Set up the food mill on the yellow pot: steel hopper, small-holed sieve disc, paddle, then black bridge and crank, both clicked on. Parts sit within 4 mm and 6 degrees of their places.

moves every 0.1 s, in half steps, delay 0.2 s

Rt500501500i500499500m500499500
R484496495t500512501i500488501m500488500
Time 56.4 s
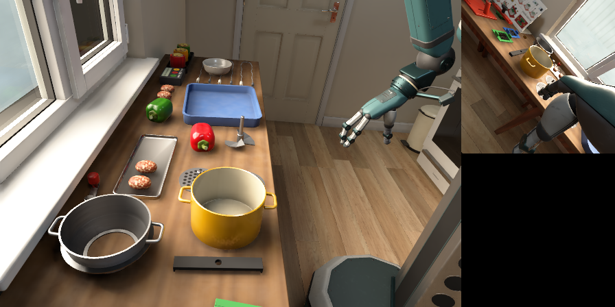C534 R595600423500600499402500481096t515488623i521606624m504606625e581469425

R462488486499498502500t500511501i500487501
R436480477499496506500t500514501i500487501m500488500
R417474470499494509500t500513500i500488500m500488500
R406470466499494509500t500512500i500489500m500488500
R403470464498496511500t500512500i500490500m500488500
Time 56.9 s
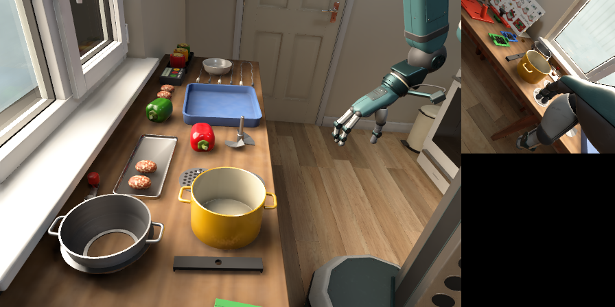C534 R585597420497600499402497479075t515502625i521591626m504593625e583463424

R401470462498496511500t500511500i500489500m500488500
R402472461498496511500t500510500i500489500m500488500
R403472459497496512500t500509500i500494500m500495500
R402472461496496514500t500502500i500496500m500495500
R404472462496496514500t500503500
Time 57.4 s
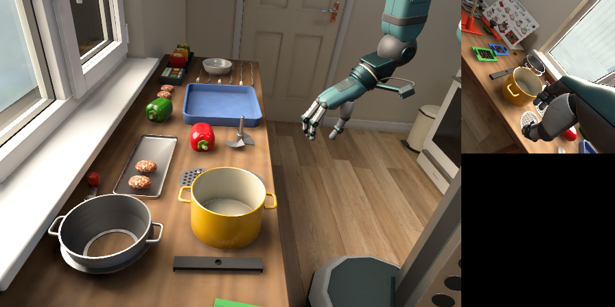C534 R558589410488599497404488475039t515519624i521573626m504574625e589452422

R404472462496496514500t500503499i500495499m500497499
R405474460496496514500t501513498i500490498m500495499
R405474460496496514500t500501500i500500499m500499500
R404474462497498512500i500503501
R402474461497498512500
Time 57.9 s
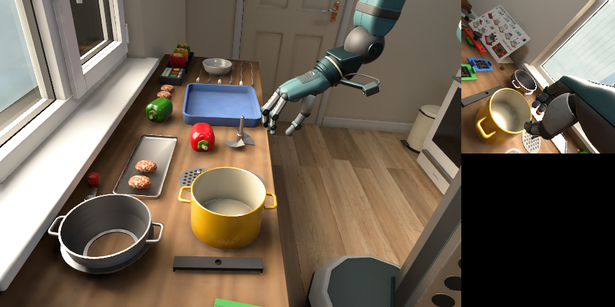C534 R531582399476597494407476472024t516528623i521565624m504569625e590452420

R402472461496498514500m500501500
R401474462496498514500
R402474465496498514500
R402476465497498512500
R402476465497498512500
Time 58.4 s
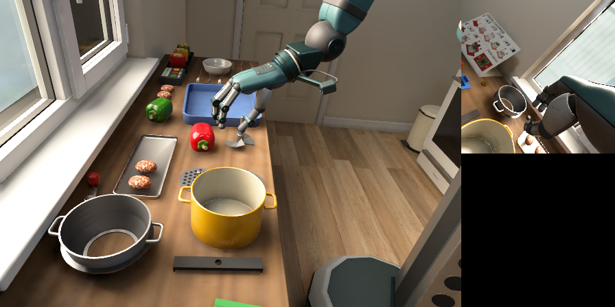C534 R504575388466594490411465471031t515524624i521570626m504570625e587457418

R402476465497498512500
R403478466498500511500
R411480469498500508500
R429486475498500508500
R449490483
